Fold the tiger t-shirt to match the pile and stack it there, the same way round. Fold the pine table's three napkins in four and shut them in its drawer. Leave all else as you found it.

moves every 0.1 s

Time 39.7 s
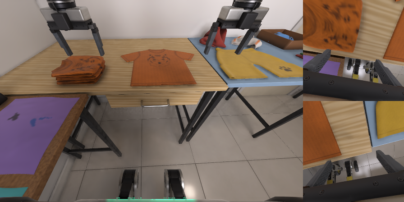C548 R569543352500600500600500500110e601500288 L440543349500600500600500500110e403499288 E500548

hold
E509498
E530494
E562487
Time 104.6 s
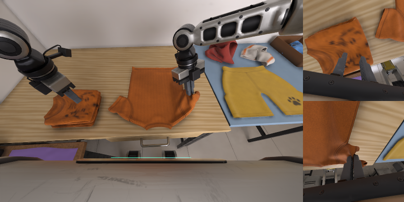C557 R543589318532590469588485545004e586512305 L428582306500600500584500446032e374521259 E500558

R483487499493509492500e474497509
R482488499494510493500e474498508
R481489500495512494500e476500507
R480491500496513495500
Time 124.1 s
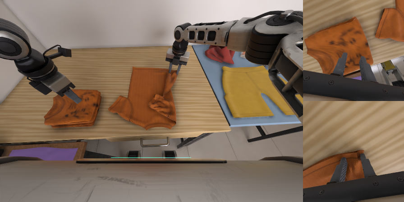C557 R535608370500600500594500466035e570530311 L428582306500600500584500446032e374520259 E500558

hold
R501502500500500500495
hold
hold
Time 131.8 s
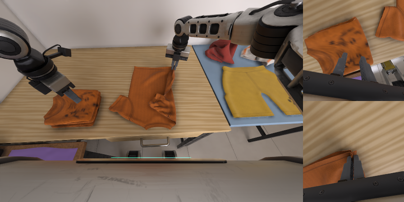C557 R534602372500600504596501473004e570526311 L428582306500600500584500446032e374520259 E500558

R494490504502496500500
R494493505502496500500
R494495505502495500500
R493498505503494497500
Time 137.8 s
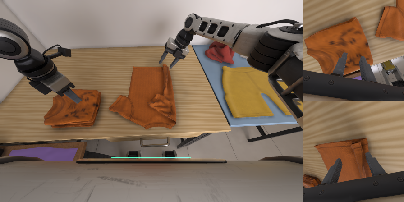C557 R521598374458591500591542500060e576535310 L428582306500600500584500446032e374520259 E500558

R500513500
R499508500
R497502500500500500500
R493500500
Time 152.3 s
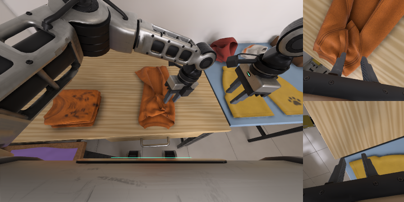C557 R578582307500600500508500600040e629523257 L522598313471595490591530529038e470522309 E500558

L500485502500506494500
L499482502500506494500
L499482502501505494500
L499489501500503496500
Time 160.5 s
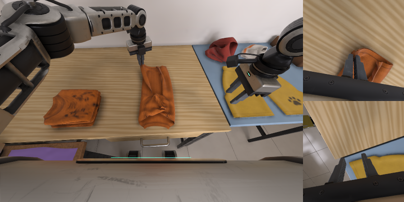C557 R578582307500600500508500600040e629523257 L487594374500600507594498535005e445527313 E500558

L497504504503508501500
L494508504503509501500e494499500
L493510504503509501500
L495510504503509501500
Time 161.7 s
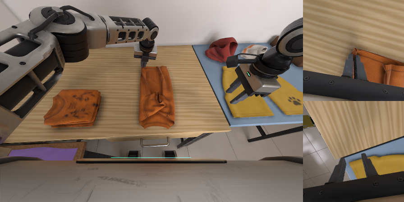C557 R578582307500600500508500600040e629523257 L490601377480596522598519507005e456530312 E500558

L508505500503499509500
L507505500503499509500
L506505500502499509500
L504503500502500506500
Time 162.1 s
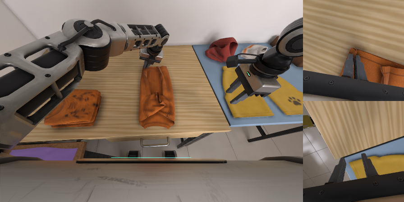C557 R578582307500600500508500600040e629523257 L493603377467591525594532510005e468534309 E500558

hold
L499500500500500500500
L500500500
hold
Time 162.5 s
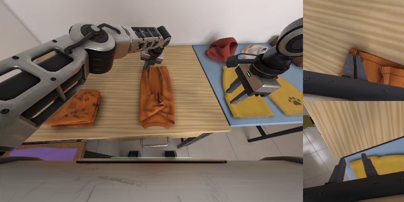C557 R578582307500600500508500600040e629523257 L493604377465590526594533510005e469535309 E500558

hold
L501500500500500500507
L501499500500500500519
L501498499
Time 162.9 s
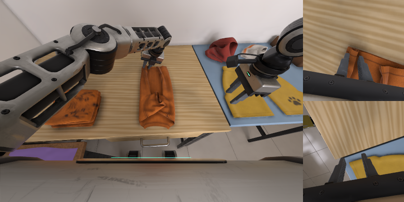C557 R578582307500600500508500600040e629523257 L494603377465590526594533510024e469535309 E500558

L501497499500500500512
L501496499
L500495499500500499507
L500492498498501495500
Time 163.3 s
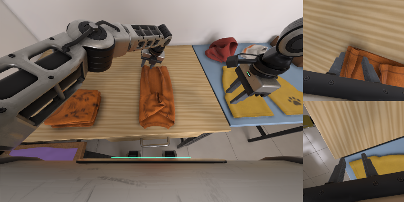C557 R578582307500600500508500600040e629523257 L494602377466590526594533510043e468533309 E500558

L501489497496502491507
L502487496496503489500
L502488495495503488500e475486506
L502491495495502487500e475490504
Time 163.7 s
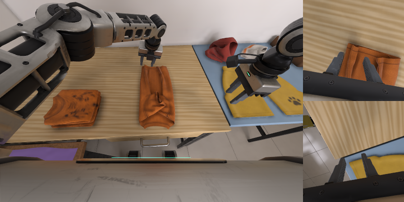C557 R578582307500600500508500600040e629523257 L495597375481596521598518504050e457527312 E500558

Re500500500 L502494496495502485504e474495503
L502496496494502484500
L502496497494502484500
L501497496495502484500
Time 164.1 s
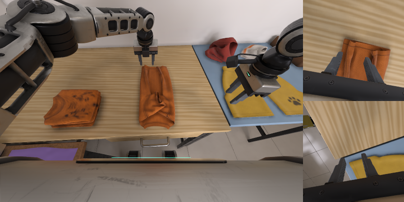C557 R578582307500600500508500600040e629523257 L496594373504599513600495501054e446527313 E500558

L500497496495501484504
L500497497494501484500
L501497497494502484500
L500497497495502484500
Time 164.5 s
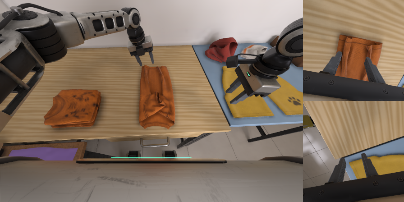C557 R578582307500600500508500600040e629523257 L496593372528596505596472500058e437530312 E500558

L499498498495501485500
L499499499497501490500
L500500500499501497503
L501500499500500500500
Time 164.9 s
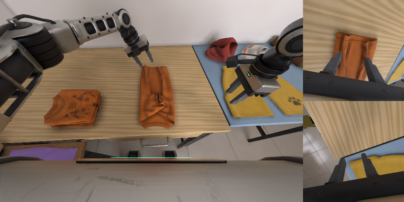C557 R578582307500600500508500600040e629523257 L495592371542591500591458500061e433534311 E500558

hold
hold
hold
hold
L500507500
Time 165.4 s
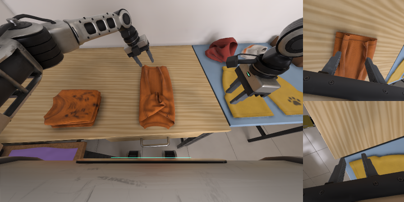C557 R578582307500600500508500600040e629523257 L496592371542591500591458500061e433534311 E500558

L500514499
L500516499
L500514499e502504500
L500510499
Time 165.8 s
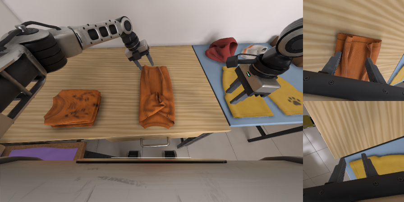C557 R578582307500600500508500600040e629523257 L496599371542591500591458500061e434537311 E500558

L501506499
L503504499
L505502500
L507500500
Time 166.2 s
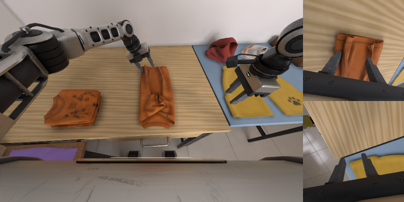C557 R578582307500600500508500600040e629523257 L497601371542591500591458500061e435538311 E500558

L511500500
L513500500
L514500500
L515500500
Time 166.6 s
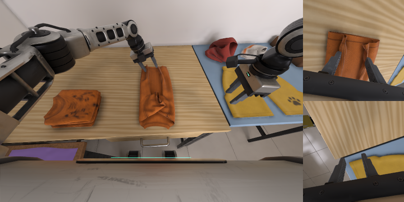C557 R578582307500600500508500600040e629523257 L502600371542591500591458500061e439538312 E500558

L515500500
L514500500
L513500500
L509500500
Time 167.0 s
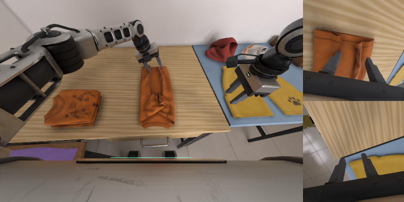C557 R578582307500600500508500600040e629523257 L508600371542591500591458500061e445538312 E500558

L507499500
L504492498
L503484495
L501480492e488485502
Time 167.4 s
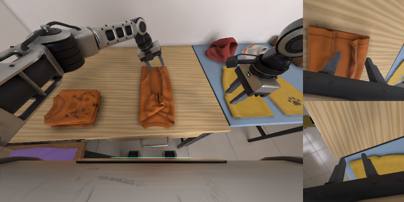C557 R578582307500600500508500600040e629523257 L511597369542591500591458500061e445537312 E500558

L500481489
L500487486
L499493484
L499496482
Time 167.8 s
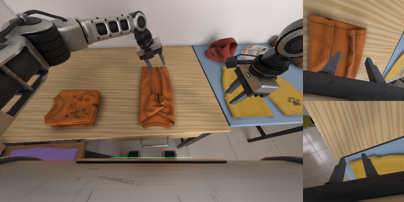C557 R578582307500600500508500600040e629523257 L510591364542591501591458500061e437532312 E500558

L499497478
L499498473
L499498469e479492496
L498498466e478489495
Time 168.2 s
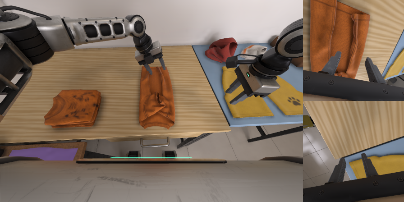C557 R578582307500600500508500600040e629523257 L510590352542591501591458500061e429529311 E500558

L497498463
L497498460
L497499457
L496500454
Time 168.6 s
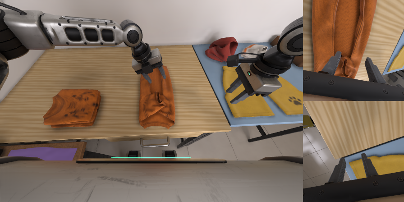C557 R578581307500600500508500600040e629523257 L509589335542591501591458500061e420525308 E500558

L496500455
L497500471e491493496
L499500490
hold
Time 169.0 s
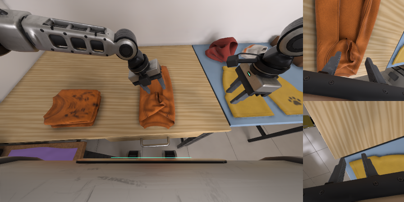C557 R578582307500600500508500600040e629523257 L507589322542591501591458500061e416523306 E500558

hold
L502509497
L503517493
L504519492
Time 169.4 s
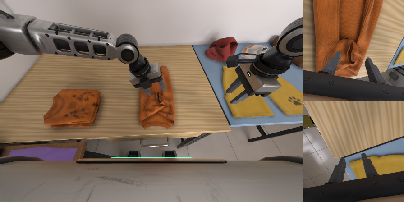C557 R578582307500600500508500600040e629523257 L508592321542591500591458500061e416525307 E500558

L505516493
L505513494
L505508497
L507504499
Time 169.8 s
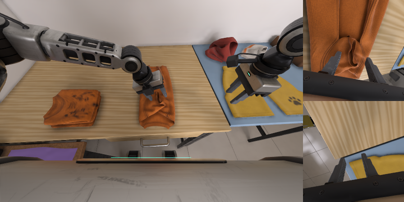C557 R578582307500600500508500600040e629523257 L510598318542591500591458500061e419528308 E500558

L509502499
L510501500
L511500500
L513500500
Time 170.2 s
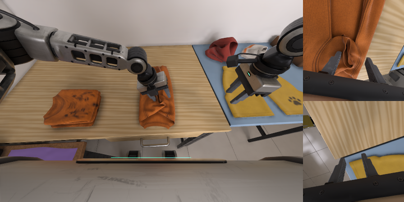C557 R578582307500600500508500600040e629523257 L515599318542591500591458500061e423529309 E500558

L513500500
L513500500
L513500501
L513501501e513500503
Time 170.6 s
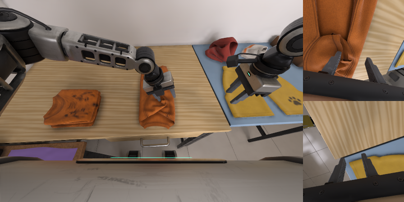C557 R578582307500600500508500600040e629523257 L520599318542591500591458500061e428529311 E500558

L514502500e514500503
L515502500e515500503
L514502500
L511501500
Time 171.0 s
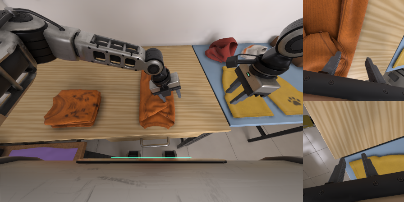C557 R578582307500600500508500600040e629523257 L527600318542591500591458500061e434530312 E500558

L508500499
L503495498
L499488497
L495479494
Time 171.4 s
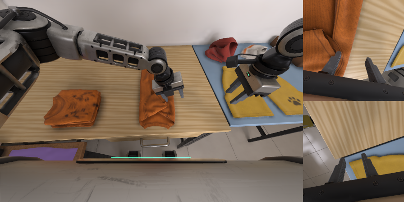C557 R578582307500600500508500600040e629523257 L528598318542591500591458500061e436529312 E500558

L493474493
L495483495
L498494499
hold
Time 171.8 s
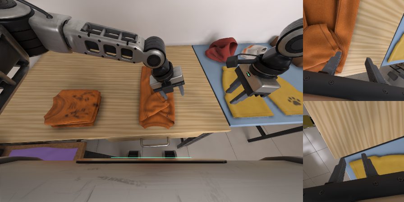C557 R578582307500600500508500600040e629523257 L526590316542591500591458500061e433525312 E500558

L500500500
R499500500500500501500 L499500499500501500497
R492500499500499502500 L491498496503508500500
R484500497500497503500 L482496494505514501497
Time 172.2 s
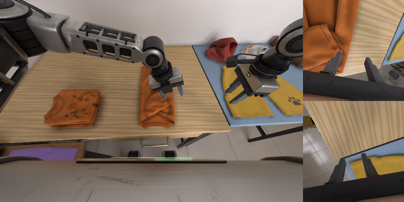C557 R577582307499600500508500600040e629523257 L525590315542591500591458495058e431525311 E500558

R480501497500497503500 L478495493507517501500e481492495
R480501497500497503497 L479496493507518501500e482491495
R479502496500497504500e497499509 L480496493507518501500
R479502496500497504500e497501509 L481497492506517502495
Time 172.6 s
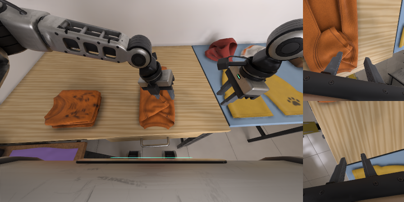C557 R568583306494600500503500600037e628522261 L515588312541591499586461467055e423522309 E500558

R480502496500497504500e496502510 L482498492506517502500
R480502495500497503500 L483497492507518501500
R479503495500497503500 L484499492507518501500
R479503495500497504500 L485500492506517501495
